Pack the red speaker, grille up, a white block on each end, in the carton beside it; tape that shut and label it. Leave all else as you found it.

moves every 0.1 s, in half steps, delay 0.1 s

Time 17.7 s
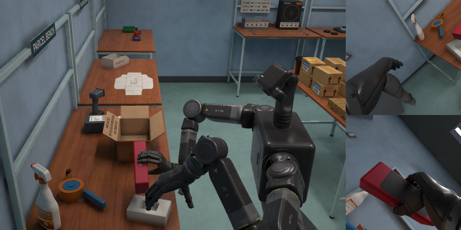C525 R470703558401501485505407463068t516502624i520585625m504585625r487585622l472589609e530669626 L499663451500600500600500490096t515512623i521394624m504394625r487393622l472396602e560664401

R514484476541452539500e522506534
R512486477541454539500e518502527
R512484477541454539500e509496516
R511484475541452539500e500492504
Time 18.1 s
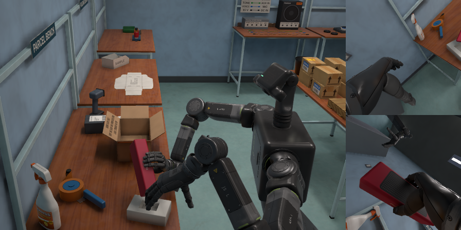C525 R473700552413484453542426447068t516502624i521585625m504585625r488585621l473589609e534669633 L499663451500600500600500490096t515512623i521394624m504394625r487393622l472396602e561664401

R509486476541452539500e497492499
R508490477541454539500e491490489
R509496476541456539500e479476471
R512504472541454539500
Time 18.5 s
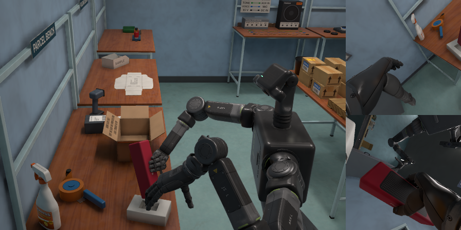C525 R476700546438482424574456449068t516502624i521585625m504585625r488585621l473589609e534668633 L499663451500600500600500490096t515512623i521394624m504394625r487393622l472396602e561664401

R511510471541454539500
R511518471541454539500
R509516472540458537500
R506510483526472525500
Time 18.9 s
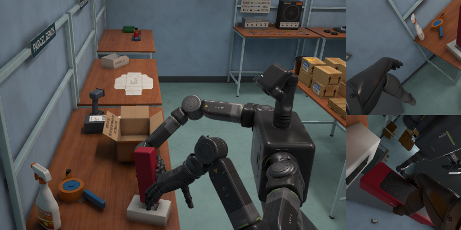C525 R479703540469493405595491469068t517502624i521585626m504585625r488585621l473589609e527662622 L499663451500600500600500490096t515512623i521394624m504394625r487393622l472396602e561664401

R503500494
hold
hold
hold
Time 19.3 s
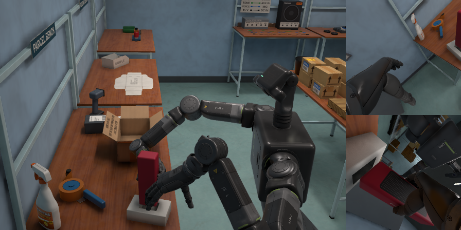C525 R480705538477499403597500477068t517502624i521585626m504585625r488585621l473589609e525659615 L499663451500600500600500490096t515512623i521394624m504394625r487393622l472396602e561664401

R504498500501500502500
R507500496502500503500
R507502496502500503500t495544492i500478497
R506504499502502503500
